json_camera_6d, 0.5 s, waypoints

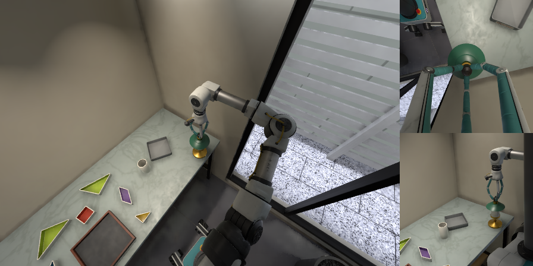R -1 13 923, 0 58 81, -15 -80 58, 21, tips 0 -15 198, 15 8 199, -15 9 199. Base. Camera 976, 0 -58 -81
{"arm": {"position": [-0.001, 0.013, 0.923], "rotation": [-0.988, 0.123, -0.090, -0.152, -0.802, 0.578], "gripper": 0.021, "thumb": [0.000, -0.015, 0.198], "index": [0.015, 0.008, 0.199], "middle": [-0.015, 0.009, 0.199]}, "base": [0.000, 0.000, 0.000]}

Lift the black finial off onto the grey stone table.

{"arm": {"position": [0.000, 0.010, 0.920], "rotation": [-0.919, 0.320, -0.231, -0.395, -0.745, 0.538], "gripper": 0.006, "thumb": [0.000, -0.001, 0.194], "index": [-0.006, -0.001, 0.191], "middle": [0.004, -0.004, 0.191]}, "base": [0.000, 0.000, 0.000]}
